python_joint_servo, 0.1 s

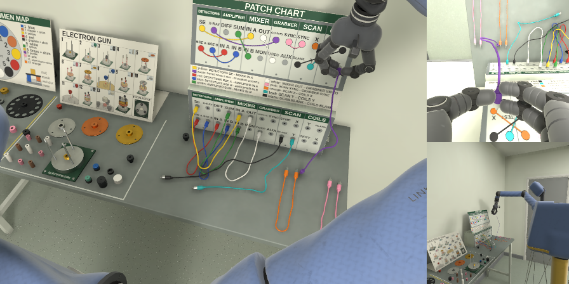R joints 133 47 -126 93 -77 23 46, 837 -415 1269, 17 5 -98, 6 100 6, 5, tips 0 -15 159, 15 11 160, -15 14 161. Torso joints 753. Base. Camera 24 -310 1843, 63 19 -75, 29 -96 0
arm.servo_j([2.319, 0.814, -2.191, 1.620, -1.340, 0.401, 0.802])
arm.gripper.move(0.005)
arm.move_thumb(0.000, -0.015, 0.159)
arm.move_index(0.015, 0.011, 0.160)
arm.move_middle(-0.015, 0.014, 0.161)
torso.move(0.753)
base.move(0.000, 0.000, 0.000)

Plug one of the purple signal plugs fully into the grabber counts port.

arm.servo_j([2.319, 0.814, -2.191, 1.621, -1.341, 0.400, 0.803])
arm.gripper.move(0.000)
arm.move_thumb(0.000, -0.010, 0.157)
arm.move_index(0.015, 0.008, 0.159)
arm.move_middle(-0.015, 0.009, 0.158)
base.move(0.000, 0.000, -0.001)
